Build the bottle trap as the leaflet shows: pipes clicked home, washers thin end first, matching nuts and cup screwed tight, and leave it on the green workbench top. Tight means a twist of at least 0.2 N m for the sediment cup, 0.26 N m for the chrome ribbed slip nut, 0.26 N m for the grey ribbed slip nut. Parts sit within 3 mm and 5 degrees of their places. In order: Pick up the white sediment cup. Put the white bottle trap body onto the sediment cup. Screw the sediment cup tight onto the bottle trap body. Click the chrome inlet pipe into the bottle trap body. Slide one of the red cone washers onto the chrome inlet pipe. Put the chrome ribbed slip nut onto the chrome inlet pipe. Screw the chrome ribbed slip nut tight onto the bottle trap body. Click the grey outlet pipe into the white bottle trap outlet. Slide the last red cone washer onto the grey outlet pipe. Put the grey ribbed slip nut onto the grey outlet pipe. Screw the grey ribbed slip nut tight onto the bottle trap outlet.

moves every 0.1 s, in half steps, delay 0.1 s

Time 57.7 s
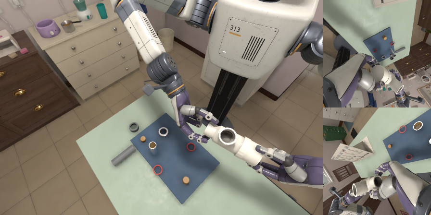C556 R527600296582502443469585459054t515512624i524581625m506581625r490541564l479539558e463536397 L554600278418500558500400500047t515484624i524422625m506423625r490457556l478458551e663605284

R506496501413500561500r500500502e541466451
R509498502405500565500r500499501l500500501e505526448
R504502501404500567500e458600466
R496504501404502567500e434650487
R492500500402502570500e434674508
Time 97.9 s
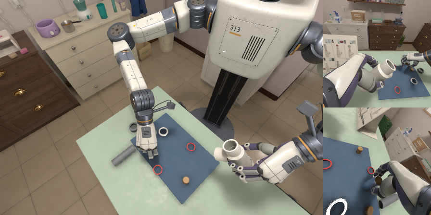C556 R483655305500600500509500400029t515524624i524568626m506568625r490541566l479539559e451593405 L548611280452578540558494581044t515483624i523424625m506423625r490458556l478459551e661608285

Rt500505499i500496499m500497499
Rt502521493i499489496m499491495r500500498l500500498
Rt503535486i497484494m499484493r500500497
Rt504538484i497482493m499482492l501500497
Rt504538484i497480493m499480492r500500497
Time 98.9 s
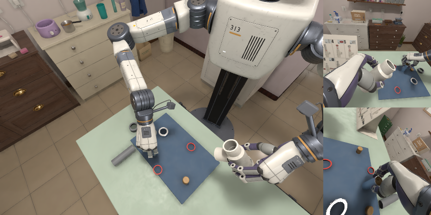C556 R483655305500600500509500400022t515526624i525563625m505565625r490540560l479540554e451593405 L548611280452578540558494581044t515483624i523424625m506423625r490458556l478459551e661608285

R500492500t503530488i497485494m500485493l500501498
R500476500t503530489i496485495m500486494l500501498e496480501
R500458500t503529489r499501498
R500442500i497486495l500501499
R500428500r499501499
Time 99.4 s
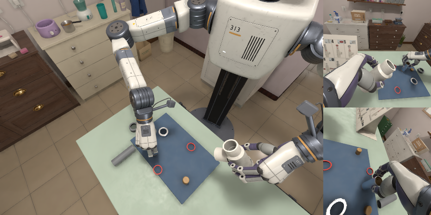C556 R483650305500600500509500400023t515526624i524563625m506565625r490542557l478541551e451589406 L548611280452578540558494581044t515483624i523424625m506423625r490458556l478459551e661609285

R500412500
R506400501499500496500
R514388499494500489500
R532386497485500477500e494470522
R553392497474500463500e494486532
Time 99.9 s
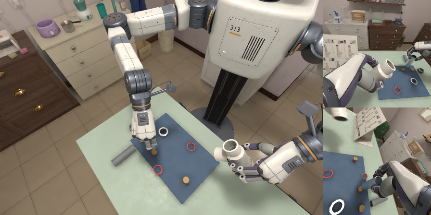C556 R484629304503600498509498400023t515526624i524563625m506565625r490542556l478542551e450582407 L548611280452578540558494581044t515483624i523424625m506423625r490458556l478459551e661609285

R567400496467500452500e495504536
R571408495465500450500e498516529
R568412494465500450500e498516527
R566420494468500454500
R558428496471500459500
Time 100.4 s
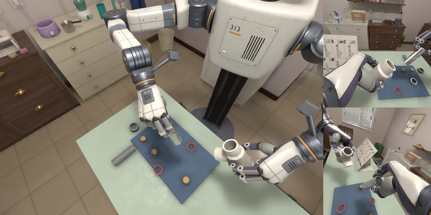C556 R502601302542586470501467406023t515526624i524563625m506565625r490542556l478542551e449583414 L548611280452578540558494581044t515483624i523424625m506423625r490458556l478459551e661609285

R554436495474500463500
R548446494477500466500 L500498498502504498500
R545456492480500472500 L498500498501508496500
R541468489485500477500 L497500496502512491500
R538484488488500484500 L497498495502516489500
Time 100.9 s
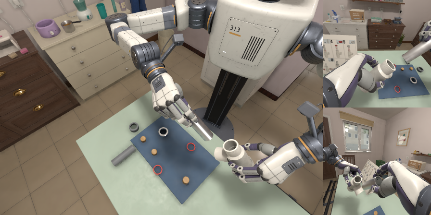C556 R515587300562564456490451414023t515526624i524563625m506565625r490542556l478542551e449587414 L548611280454579542560493580044t515483624i523424625m506423625r490458556l478459551e660609285

R532496485494500491500t504529490r500501500 L497498495502516489500
R522502489497500495500 L497500496503510493500
R513504493 L500500498501506496500
R507504496
L500498500500502498500
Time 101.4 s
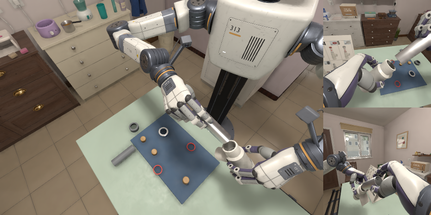C556 R522585297568556453485447416023t515526624i524563625m506565625r490543556l478542551e451592409 L548611279465581547567487573044t515483624i523424625m506423625r490458556l478459551e656608282

hold
hold
hold
R502500500
hold
hold
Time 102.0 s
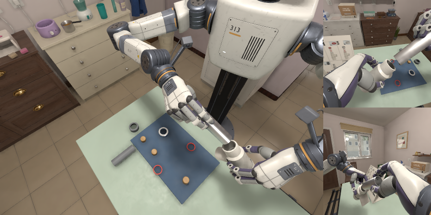C556 R523585297568556452485447417023t515526624i524563625m506565625r490543556l478542551e451592408 L548611279466581548568486572044t515483624i523424625m506423625r490458556l478459551e655608282

hold
R504502497498500502500
R507504496499502504500
R509504494499504504500
R509504494501504504500
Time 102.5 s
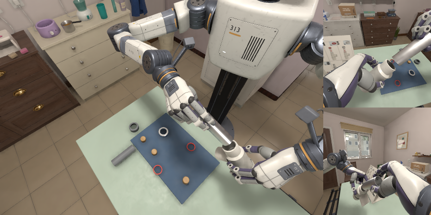C556 R524585296566557452486446417023t516526624i524563625m506565625r490543556l478542551e451593407 L548611279466581548568486572044t515483624i523424625m506423625r490458556l478459551e655608282

R509506494
R509506494
R507508494
R505508497
R505508497
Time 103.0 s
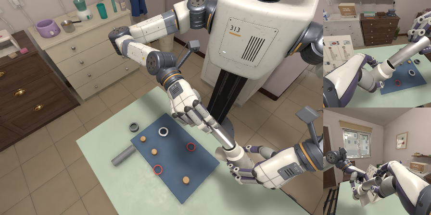C556 R526587295565558451485446417023t516526624i524563625m506565625r490543556l478542551e452596404 L548611279466581548568486572044t515483624i523424625m506423625r490458556l478459551e655608282

R504508499
R500508500
R496506503
R496504503
R502502500503500504500
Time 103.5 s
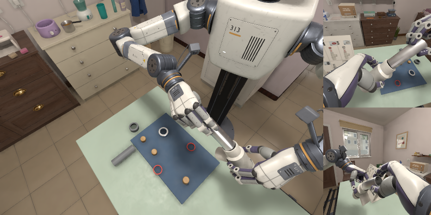C556 R526589295565558451485446417023t516526624i524563625m506565625r490543556l478542551e452597404 L548611279466581548568486572044t515483624i523424625m506423625r490458556l478459551e655608282

R507498496506500509500e498476488 Li499520496m499521493
R511494492506500511500
R511492492509500512500
R511494492509500512500
R511494494508500511500
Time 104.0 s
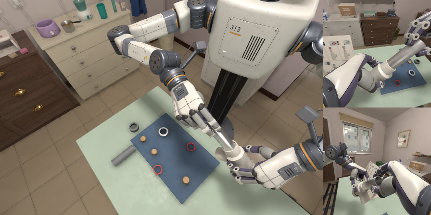C556 R527588294560566454489450414023t516526624i524563625m506565625r490543556l478542551e452593401 L548611279466581548568486572044t515483624i524424626m506423625r490458556l478459551e655607282

R511496494506500511500
R509496494506500509500
R511500494506500507500
R509504494
R507506494500500502500
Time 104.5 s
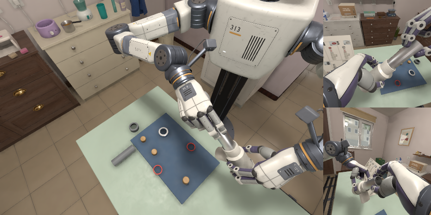C556 R530588292555572458493454411023t516526624i524563625m506565625r490543556l478542551e453588395 L548611279466581548568486572044t515483624i524424626m506423625r490458556l478459551e655607282

R507508494
R507508494
R507510494
R505508497
hold
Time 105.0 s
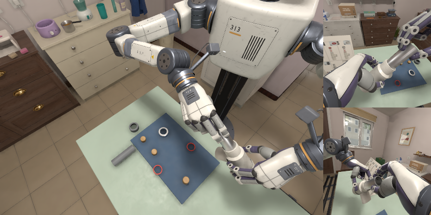C556 R532590291555573458493454411023t516526624i524563625m506565625r490543556l478542551e454589393 L548611279466581548568486572044t515483624i524424626m506423625r490458556l478459551e655607282

R502502500 Lt505460486
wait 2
R505506497t505534486i497483494m499483492
R511512494t505538484i496481493m499481491
R512516491t505538483
R512518491
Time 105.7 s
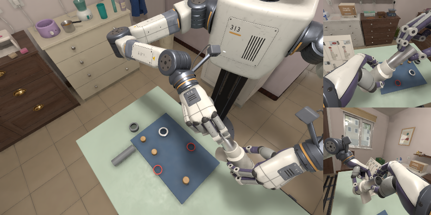C556 R532591290554572458493454412023t516526624i524563625m506564625r490543556l478542551e455590392 L548611279466581548568486572044t514483624i524424626m506423625r490458556l478459551e655607282

R512520491
R513522493
R511520494 Lt510461486i499521495
R509518494 Lt507461487
R509518494t503537484i499480492
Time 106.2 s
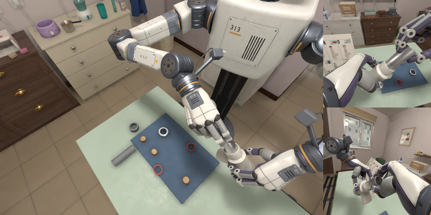C556 R534592289555572457493453412023t517526624i522564625m506564625r490543556l478542551e455592390 L549612278467581548567485573044t512482624i523423626m505422626r490458556l478459551e656607282

hold
hold
hold
R502510500
R498504502
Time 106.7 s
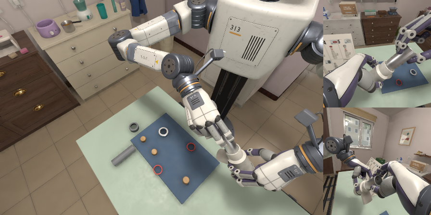C556 R534593289555572458493453412022t518526624i526563625m506564624r490543556l478542551e456592390 L549612278467581547567485573044t510482624i524424626m505422626r490458556l478459551e656607282

R495498503
R493496504
R493494504
R495494503 Lt505461487i497522495
R496496503
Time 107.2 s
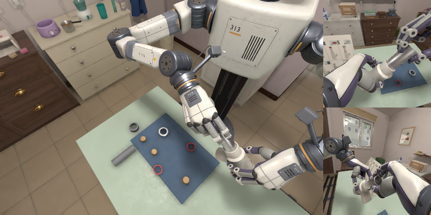C556 R532591290555573458493454411022t517526624i526563625m506564625r490543556l478542551e455590392 L548611279466581548567486572044t514483624i525424626m506423626r490458556l478459551e655607282

R496496503
hold
Lt502461487m500521493
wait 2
Rt501520494i497490497m500490496
Rt500501500i500499500m500499500
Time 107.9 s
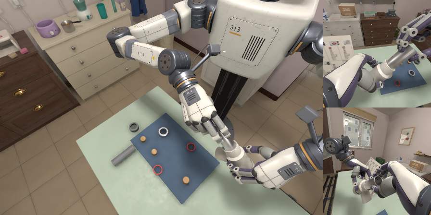C556 R532591290555573458493454411023t517526624i525563625m506564625r490543556l478542551e454590393 L548611279466581548568486572044t514483624i523424626m506423626r490458556l478459551e655607282

Rt500498500i500502500m500502500
Rt500497500i501504500m500504500 Lt501461487i499521495
Rt499492499i500512499m500511499r500499502l500499501
Rt499488500i499516500m500514500r500498504l500500503
Rt498489499i498512500m500510500r500499503l500499503
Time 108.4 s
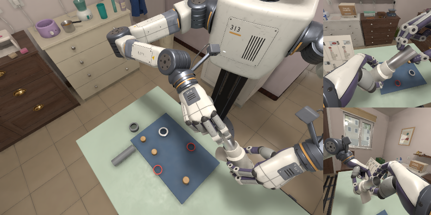C556 R532590291555572458493454412038t517519624i526571625m506572625r490542557l478541552e454590393 L548611279466581548568486572044t510483624i525424625m506422626r490458556l478459551e655607282

Rt499496500i498505500r500499506l501498506
Rt499501500
Rr500499505l500500503
R495494505r500500502l500500502 Lt508461488
R486480511t500501500r500500502e491476516
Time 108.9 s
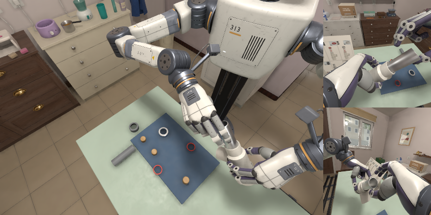C556 R532590291555573458493454412051t515513624i524579625m506579625r490540565l478540558e454590393 L548611279466581548568486572044t508482624i525425625m507422626r490458556l478459551e655607282

R472462522
R458444533
R446430544502500500500 Lt509461487i497519495
R437420550502500502500
R447458548506500509500
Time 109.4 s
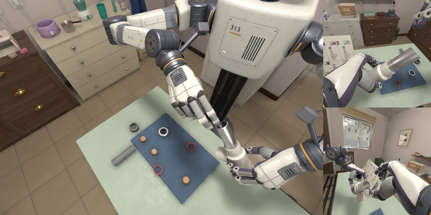C556 R521576299554573458493455411050t515514624i524579625m506579625r490540566l478539559e450579405 L548611279466581548568486572044t510483624i525425625m507423626r490458556l478459551e655607282

R475532536514498518500
R502596520519498525500 L500500500
R514620509522500528500
R518622508522500528500e504512479
R519622510522500526500e505512474
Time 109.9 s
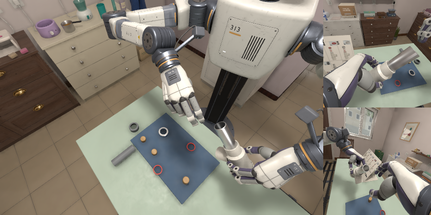C556 R518593305540586469500466406050t515514624i524579625m506579625r490540566l478539559e450580408 L548611279466581548568486572044t511483624i524425625m507423626r490458556l478459551e655607282

R519620510520500526500
R520622510520498526500
R520620508520498526500
R518622508520500528500
R518624508520500528500e521536446
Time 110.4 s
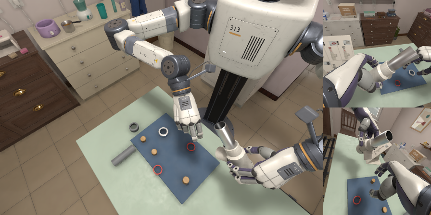C556 R522624308519597486507484402050t515514624i524579625m506579625r490540566l478539559e452586400 L548611279466581548568486572044t511483624i524425625m507423626r490458556l478459551e655607282

R518620508520500526500e523534446
R516616507517500521500e525538454
R511606506512500516500
R507590503506500509500
R502574502
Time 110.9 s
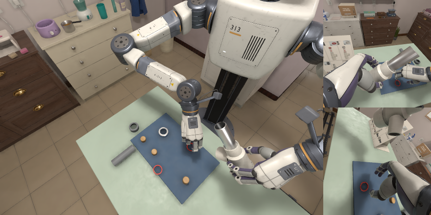C556 R525655310501600500509500400050t515514624i524579625m506579625r490540566l478539559e458598388 L548611279466581548568486572044t511483624i524425625m507423626r490458556l478459551e655607282

R500556502
R500540502
R500524502
R500512500
hold
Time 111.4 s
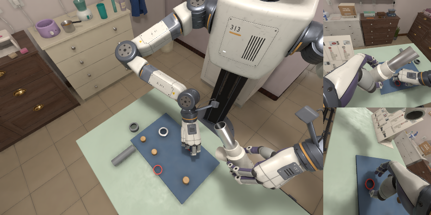C556 R525664311500600500509500400050t515514624i524579625m506579625r490540566l478539559e460604389 L548611279466581548568486572044t511483624i524425625m507423626r490458556l478459551e655607282

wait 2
Ri500501501
Rt500494501i498508501m500491497
Rt500485501i495517501m499472479
Rt500478500i494519500m500466460 Lt508460486
Rt500480498i494518497m500478460
Ri496510497m501491474
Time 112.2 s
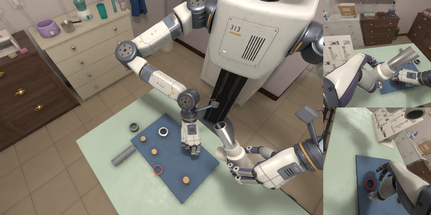C556 R525664311500600500509500400062t515495625i518598626m505547595r490540566l478539559e460604389 L548611279466581548568486572044t511483624i524424625m506423626r490458556l478459551e655607282

Rm501499488
Rm501499494
Rm500500496
hold
hold
